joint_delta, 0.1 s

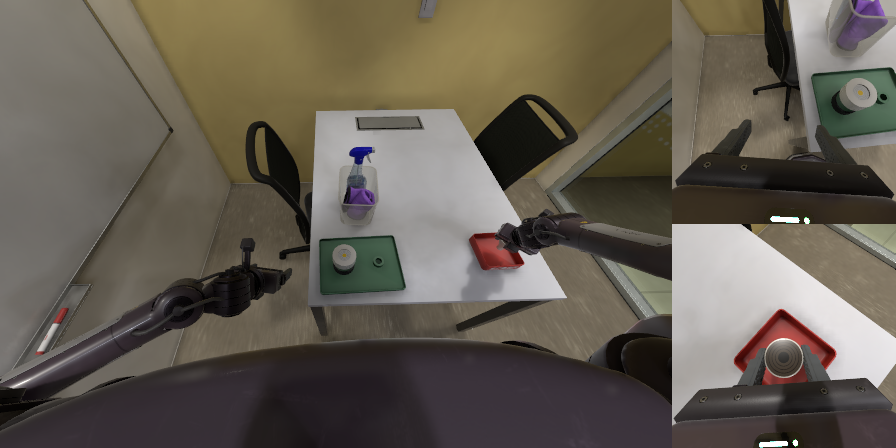R joints 67 73 -113 69 -24 -14 -44, 469 -643 93, 35 -37 -86, -72 -69 0, 48. L joints 3 62 -45 133 -23 -58 -99, 386 155 190, 56 -12 -82, -22 -98 0, 92. Torso joints 835. Base. Head -5 56. Camera 125 -7 785, 56 -4 -83, -8 -100 0

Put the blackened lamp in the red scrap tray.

R462459496451531514516484 B500500500 E499500
